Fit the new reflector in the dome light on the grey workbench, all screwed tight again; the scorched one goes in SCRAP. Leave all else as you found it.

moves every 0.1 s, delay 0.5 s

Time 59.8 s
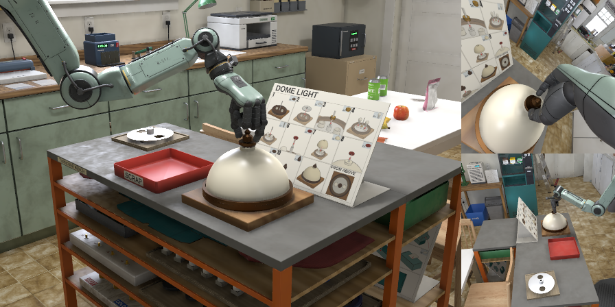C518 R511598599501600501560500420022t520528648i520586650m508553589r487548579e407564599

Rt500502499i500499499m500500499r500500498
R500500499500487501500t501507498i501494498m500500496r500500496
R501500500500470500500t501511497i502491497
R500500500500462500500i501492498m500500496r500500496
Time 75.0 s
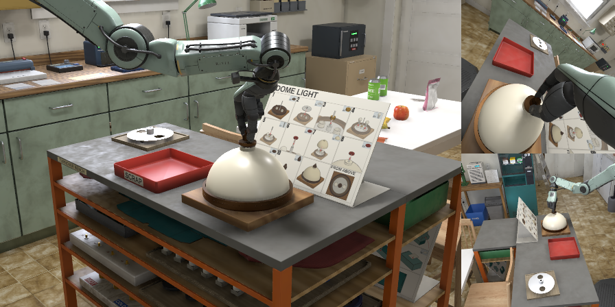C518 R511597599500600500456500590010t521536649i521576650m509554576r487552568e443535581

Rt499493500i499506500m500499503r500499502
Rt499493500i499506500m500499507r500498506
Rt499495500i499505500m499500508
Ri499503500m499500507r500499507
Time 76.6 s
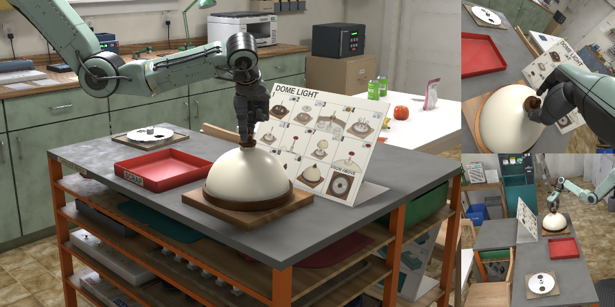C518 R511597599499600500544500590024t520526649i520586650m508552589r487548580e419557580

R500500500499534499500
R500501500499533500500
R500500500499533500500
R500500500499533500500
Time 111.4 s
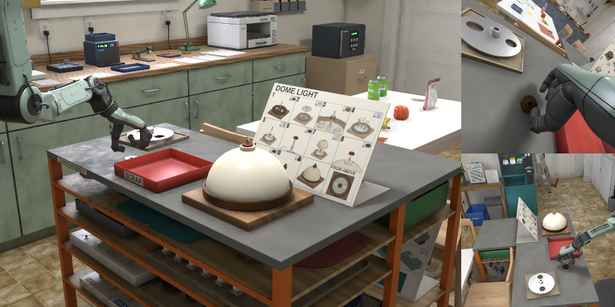C518 R418634688500600500592500540027t522525629i522589631m508553589r486549580e364574590

R536487464499502499500t500501500
R537486464499502499500
R537486465499502499500
R536486465499502499500
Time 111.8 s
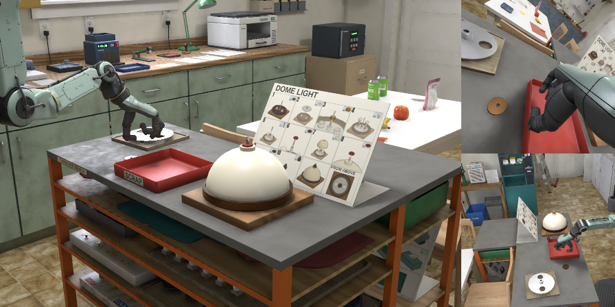C518 R435624672499600501593500538025t522526628i523586631m508553589r486549580e361574585

R536486465499503500500
R536486465
R537486465500502499500
R536486464
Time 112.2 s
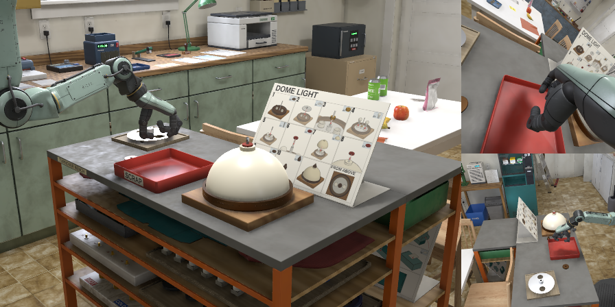C518 R451618656500600500593500536024t522527628i523586631m508553589r486549580e360574585

R536486465499502499500
R536486465
R536486465499502500500
R537486465499503500500
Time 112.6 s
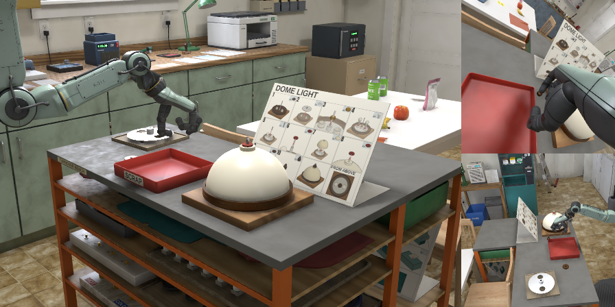C518 R465612642499600500594501533024t522527628i523586631m508553589r486549580e365574589

R536486465
R536486465499502499500
R536486464
R536485465500502500500
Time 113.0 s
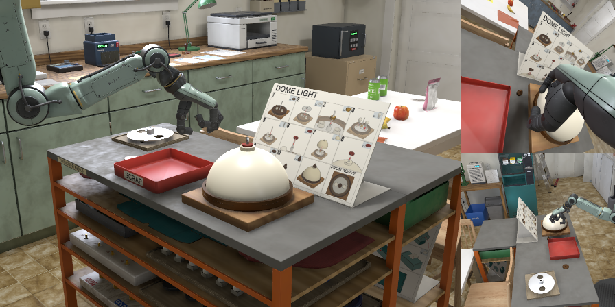C518 R481606626500600500595500531024t522527628i523586631m508553589r486549580e377573591

R534487467500502500500
R525497475
R515506485
R506507494499501499500
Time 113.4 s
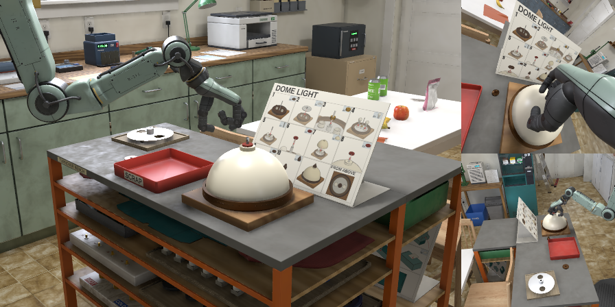C518 R500599608500600500596500528024t522527628i523586631m508553589r486549580e391570590

hold
hold
hold
hold
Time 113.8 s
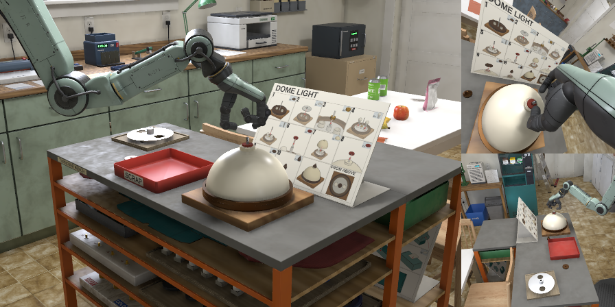C518 R511597598499600500596501526024t522527628i523586631m508553589r486549580e402567586

hold
hold
R498509504
R497518507
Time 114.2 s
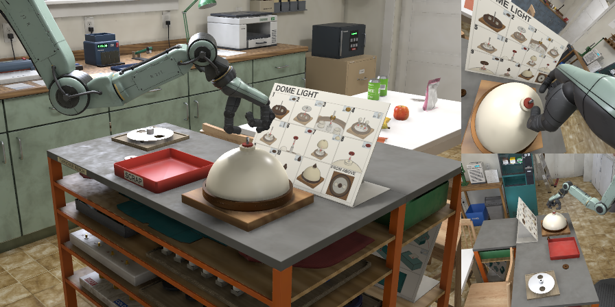C518 R512598597500600500597500525024t522527628i523586631m508553589r486549580e402567587

R498520506
R499517504
R499510502501500500500
hold
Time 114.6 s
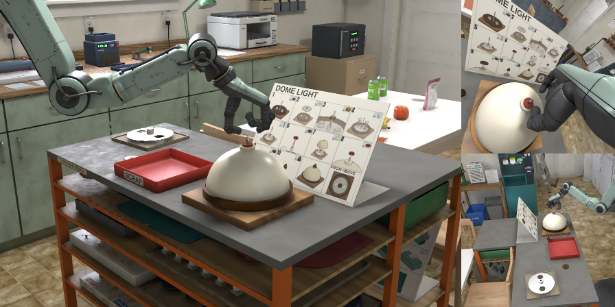C518 R512599597500600500597500525024t522527628i523586631m508553589r486549580e401567587

hold
Rt500501500i500498499
Rt500505500i500494500
Rt500508500i501491500
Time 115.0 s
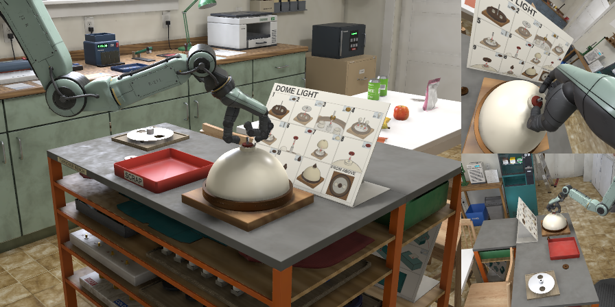C518 R511607599500600500597500525024t522527628i523586631m508553589r486549580e399568587

Rt500511500i501490500
Ri501495500
Rt500506500i501495500
Rt500496499i500497498
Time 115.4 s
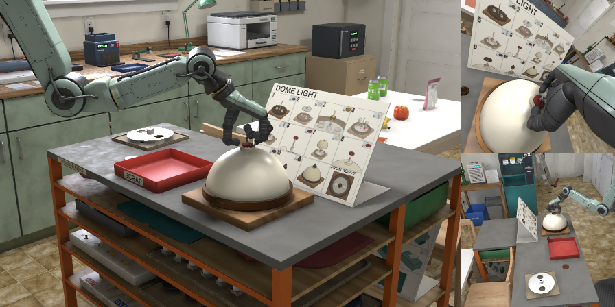C518 R511606599500600500597500525020t522529628i523582630m508553589r486549580e399568587

Rt500499497i501492496m500500497r500500497
Rt501504496i502489494m500500496
Rt501506497r500500496
Rt501509497i502488495m500500496r500500497
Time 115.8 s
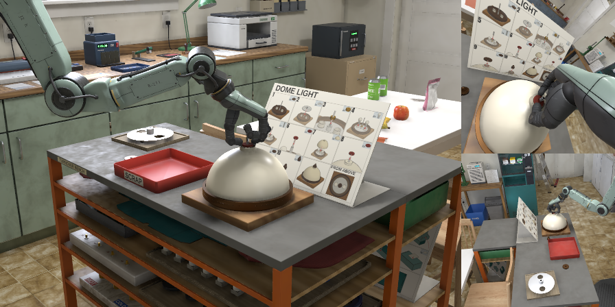C518 R511606599500600500597500525010t522536630i524577632m508553589r486549580e399568587

Rm500500496r500500497
Rr500500497
Rm500500496r500501497
hold
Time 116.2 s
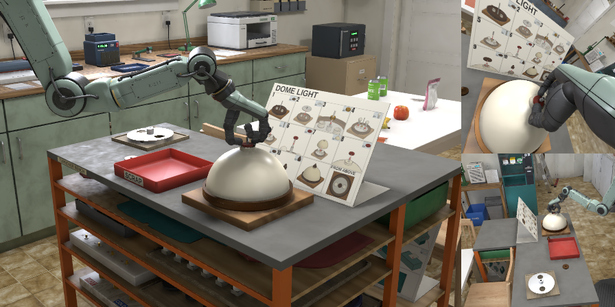C518 R511606599500600500597500525011t523534628i524576630m508553585r486549577e399568587

R500498500m500500496r500501497
R500487500
R500474498t499508496m500501497r500501497
R502471487500502500500t499510496i502486494r500501497
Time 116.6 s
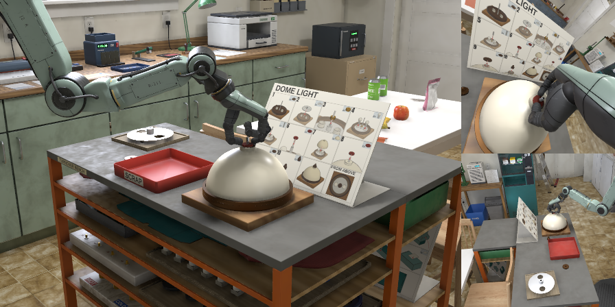C518 R511606599500600500597500525011t523535628i523576631m508553581r486549573e399568587

R505479474500505500500
R508501466500506500500
R510523464500506500500
R509533464500506500500
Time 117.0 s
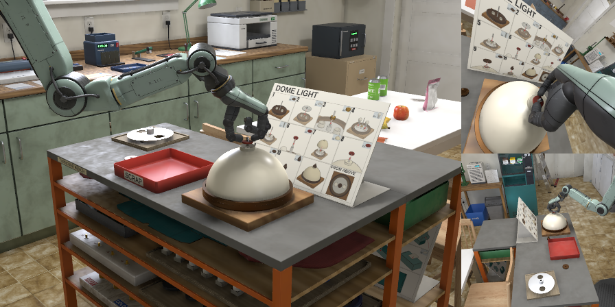C518 R511601599500600500597500525010t523535629i524575631m508553577r486550570e400567587

R508534465499507500500
R507534465499507500500
R507534465499506499500
R508535465499506499500
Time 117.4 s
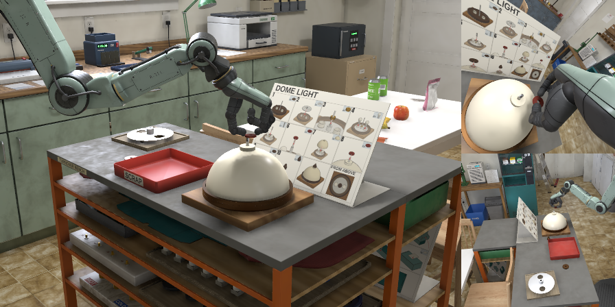C518 R514600585500600501599500517011t522534630i523575632m508554576r486551567e403566583

R509534465500507499500
R508534464500507499500
R508534465499506499500
R508533467499506499500
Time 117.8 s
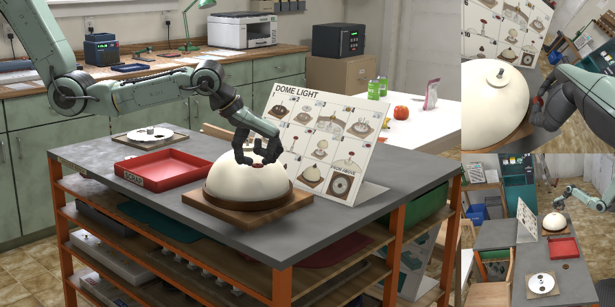C518 R518617568500600500600500506011t522534630i523575632m508554576r486551567e404565579

R507532468499506500500
R505529476499505500500
R503524488499503499500
R501515496
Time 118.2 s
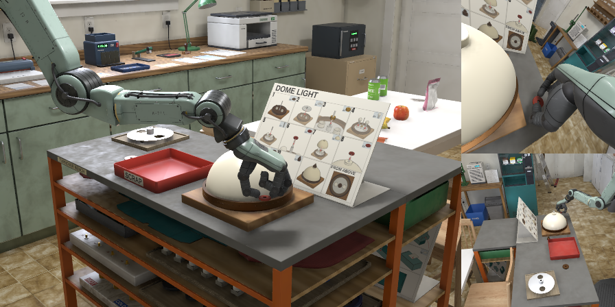C518 R522632552500600501600500497011t522534630i523575632m508554576r486551567e410562574

R499505499
hold
hold
R501504500
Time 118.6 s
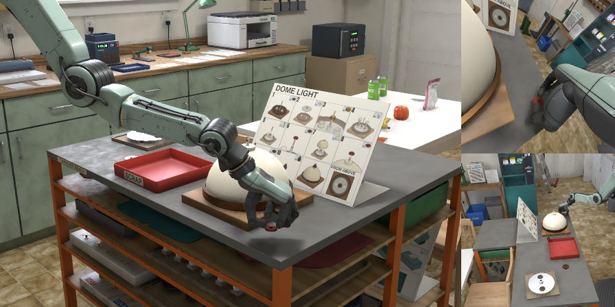C518 R524644543499600501600501491011t522534630i523575632m508554576r486551567e418556568

R502507500
R502506501
R501505501t501508496i502490496r500501500
Rt500503499i501496499r500501500
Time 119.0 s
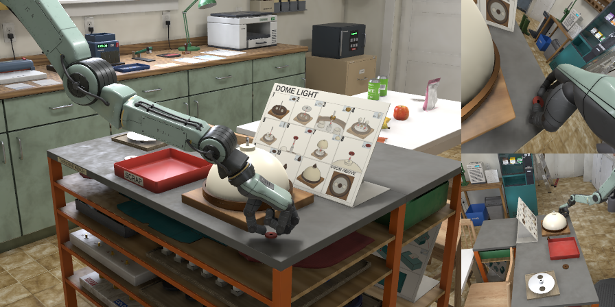C518 R524645543500600500600500491011t522534630i523575632m508554576r486551567e418556568

Rt500499500i500501500r500499500
R499501500r500499500
Rt500498500
Ri500502500
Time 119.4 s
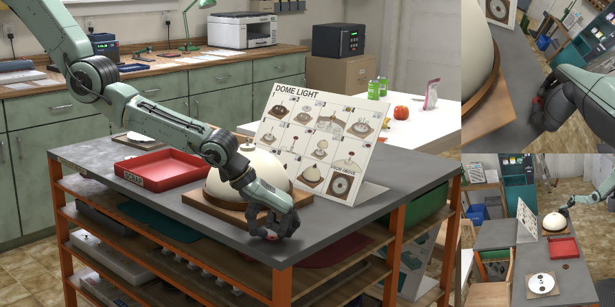C518 R525647543500600500600500491011t522534630i523575632m508554576r486551567e420554567

Rt500497500i499504500m500500501r500500501
Rt500494499i499508499m500499506r500499506
Rt500493500i499509499m500498509r500499507
Rt500496499m500498509r500500508
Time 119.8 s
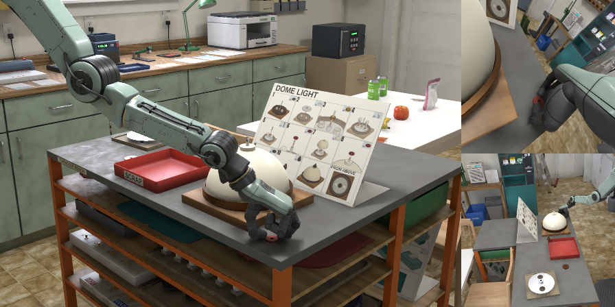C518 R525648543500600500600500491014t522532630i524576632m508554576r486551567e420554567

Rm500500507r500499506
Rm500500505r500499505
Rt500501500
hold
Rr500500501
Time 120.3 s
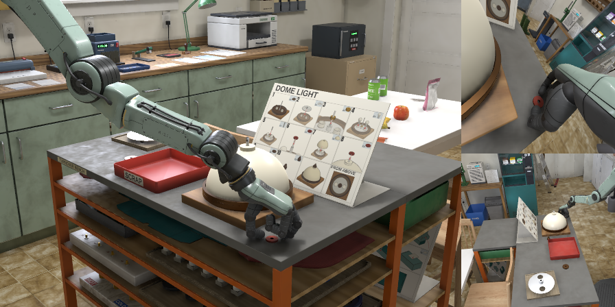C518 R525648543500600500600500491023t522526629i523584631m508552583r486550573e420554567

hold
hold
R500485501t500497500i500503500
R500470502t499494504i499506504
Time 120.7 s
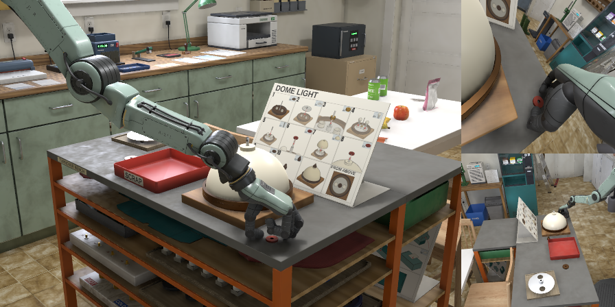C518 R525648543500600500600500491023t522526629i522586631m508552589r486549580e420554567

R497464508
R496464514500499500500
R495465522500498500500
R493467532500497501500
R491470539500496501500
R490472543500496501500
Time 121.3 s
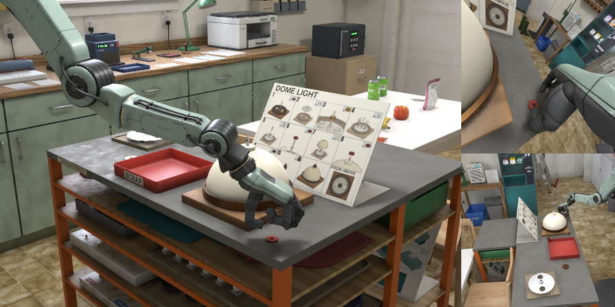C518 R524637545500600500600500491031t521522632i522591634m508552589r486549580e414559570

R489474544501496501500
R489473544501496500500
R490473543500496500500
R490474543501495501500
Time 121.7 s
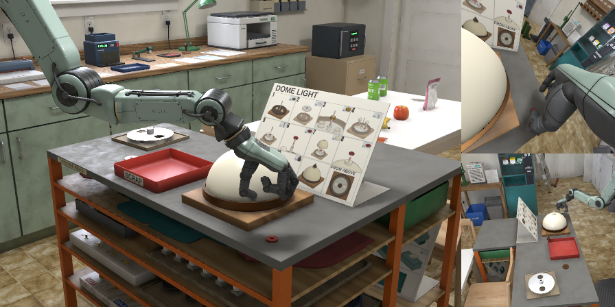C518 R521622558501600499600499495033t521520633i521592635m508552589r486549580e407564576

R490474543501495501500
R490474543500496501500
R491482537500497501500
R494495526501498501500
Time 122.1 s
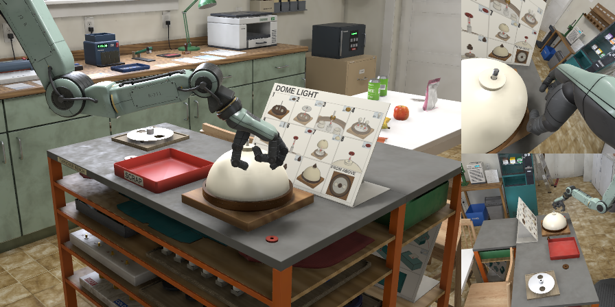C518 R516610577501600499600499501033t521520633i521592635m508552589r486549580e401567583

R497503515501498501500
hold
hold
hold
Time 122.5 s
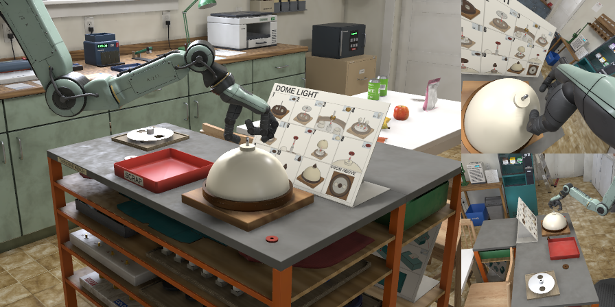C518 R512600595501600499600499506033t521520633i521592635m508552589r486549580e399568588

hold
hold
hold
hold
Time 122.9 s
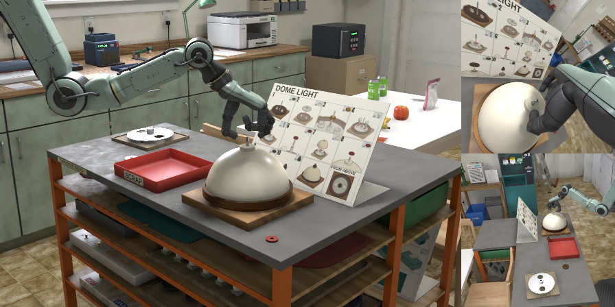C518 R511601598500600500600500508033t521520633i521592635m508552589r486549580e399568589

R499509501
R499517501
R500518500
R500516500t501502496i500499497
R499510500t501504496i501496496
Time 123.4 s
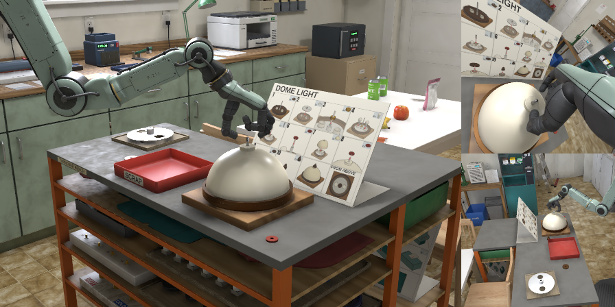C518 R511601599500600500600500508033t521520633i521592635m508552589r486549580e399568589

R499505500t500505498i500496499m500500499r500500499
Rt500500499i500500498m500501500r500499500
Rt500499501i500501500
Rt500504500i501495498m500500498r500500498
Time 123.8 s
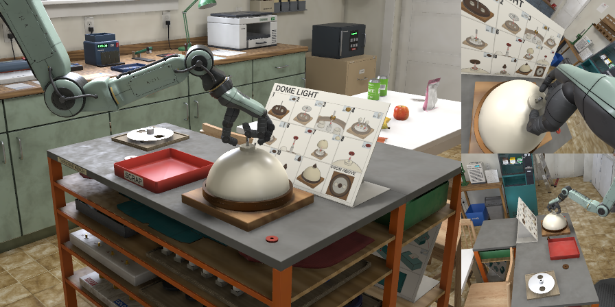C518 R511607599500600500600500508032t521520633i521592635m508552589r486549580e397568589

Rt501510498i502489496m500500496r500500496
Rt500499499i500500499m500500501r500500501
Rt500499499i500500501r500500502
Rt501505498i501494499m500500501r500501501
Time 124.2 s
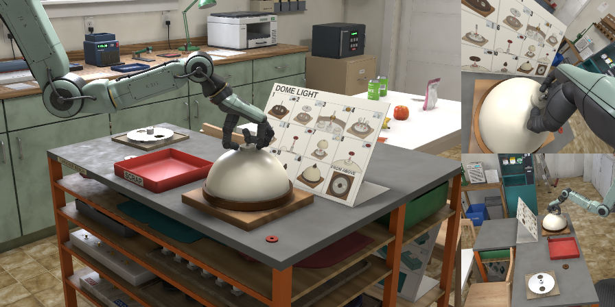C518 R511609599500600500600500508028t522524629i522589631m508552589r486548579e397569589

Rt501514496i502486496m500500496r500500497
Rt502517495i503484493
Rt501515495m500500496r500500496
Rt502517495i503484494m500500496r500500497
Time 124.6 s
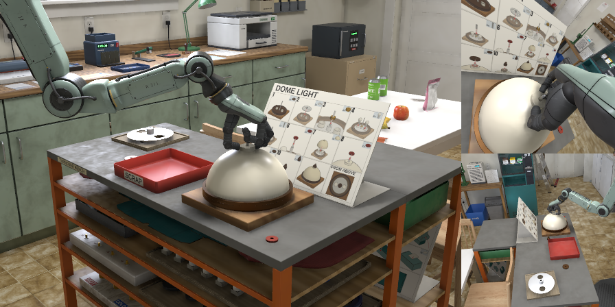C518 R511610599500600500600500508024t522527629i523586630m508552588r486548578e397569589

Rt501517495m500500496r500500497
Rm500500496r500501497
Rm500500496r500501497
hold
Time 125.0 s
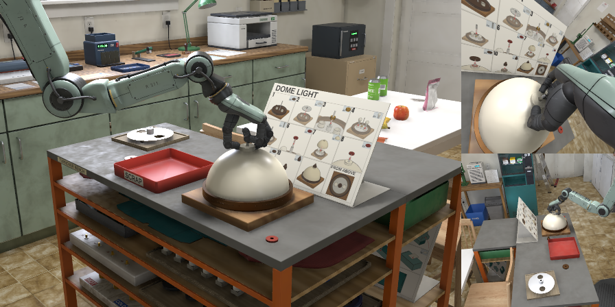C518 R511609599500600500600500508020t522528628i523583630m508553585r486548576e397569589

R500499500m500500497r500501497
R500493500
R501487500m500501498r500501497
R501483500
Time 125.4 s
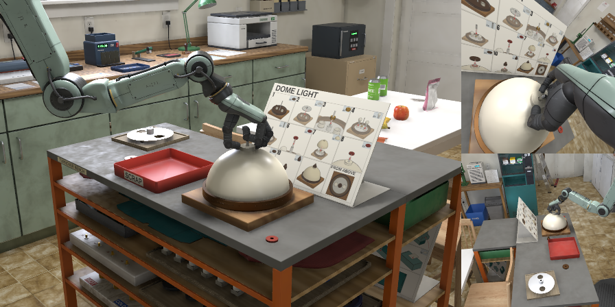C518 R511609599500600500600500508020t522529629i523583630m508553580r486549572e397569589

R500481500r500502499
R499481500
R500481500
R500477500
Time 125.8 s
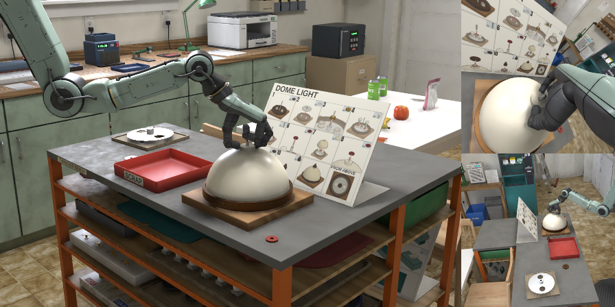C518 R511607599500600500600500508020t522529629i523583630m508553577r486550569e398568589

R500472500
R500465500
R500459500
R500456500
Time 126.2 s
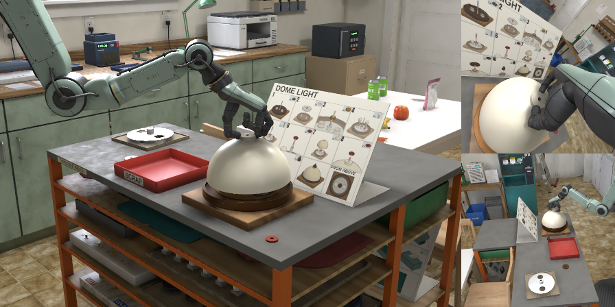C518 R511600599500600500600500508020t522529629i523583630m508554576r486552568e399568589

R499457501
R497457505
R493459511
R487468520
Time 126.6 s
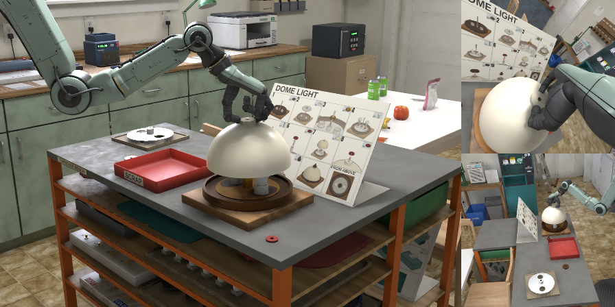C518 R511584599501600500600500508020t522529629i523583630m508554576r486552568e404566589

R483478528
R479491533
R478501535500501501500
R478509535
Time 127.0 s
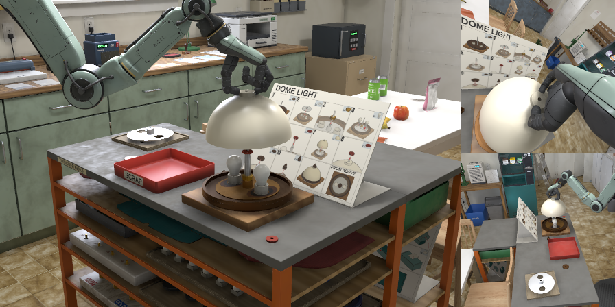C518 R510568600501600500600499508020t522529629i523583630m508554576r486552568e412562590

R478512535t503516493
R478513535
R480512535
R483513536
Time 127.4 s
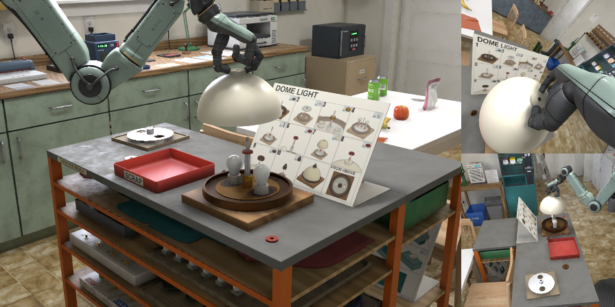C518 R502560613500600500600500508020t522529629i523583630m508554576r486552568e410563596

R485514536
R487514537
R489513538
R491513539
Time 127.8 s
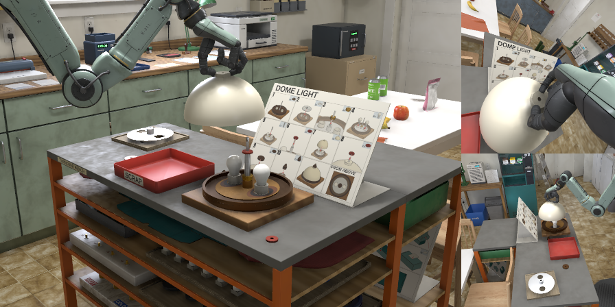C518 R491567631500600500600500507020t523529629i523583630m508554576r486552568e401566602

R494513539
R497513540501501500500
R499513540
R502512539
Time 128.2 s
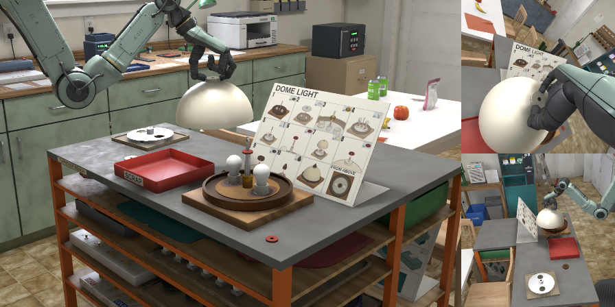C518 R486572645500600499600500507020t523529629i523583630m508554576r486552568e396567606

R504512540
R507512540
R508512539
R508512538
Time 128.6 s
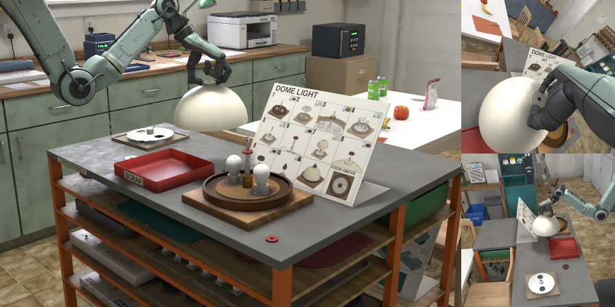C518 R484580665499600500600501506020t523529629i523583630m508554576r486552568e396566613

R508513538
R508516537
R508520534
R507526528501501499500
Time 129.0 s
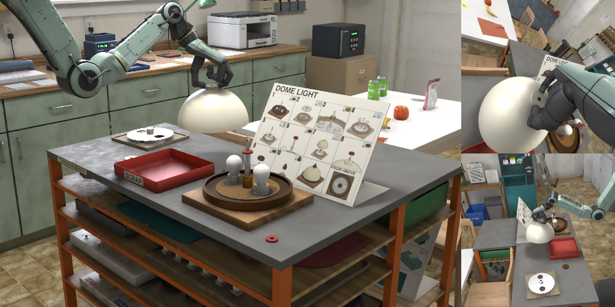C518 R486586683499600500600501506020t523529629i523583630m508554576r486552568e399561622

R505532521
R503535513
R502533506
R501527502
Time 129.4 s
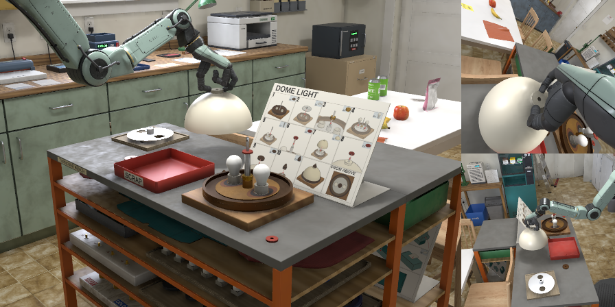C518 R489593698499600499600501506020t523529629i523583630m508554576r486552568e403555632

R501519499
R501509498
hold
R500498499500500500500
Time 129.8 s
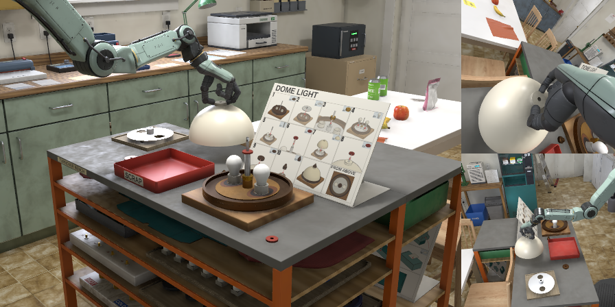C518 R491608707499600499600501505020t523529629i523583630m508554576r486552568e405552636

hold
R500499500
hold
hold
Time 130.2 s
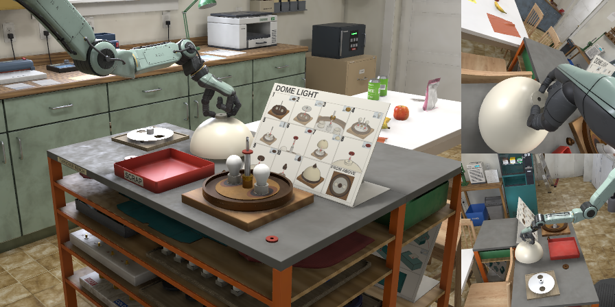C518 R491615707500600500600500505020t523529629i523583630m508554576r486552568e405552636

hold
R500505499499500501500
R501511498498500503500
R501511498
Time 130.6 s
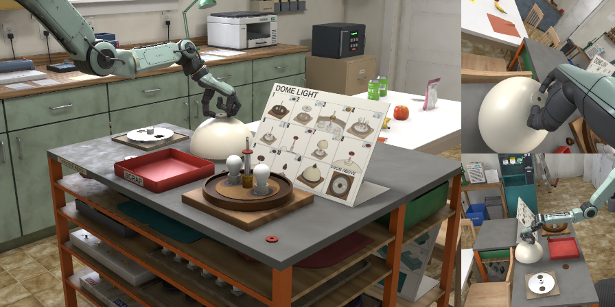C518 R491615707499600500600501505020t523529629i523583630m508554576r486552568e405552636

R500507500t500513495i501488496
Rt500504499i500496499
R499498500t500499500i500500501
Ri501501500
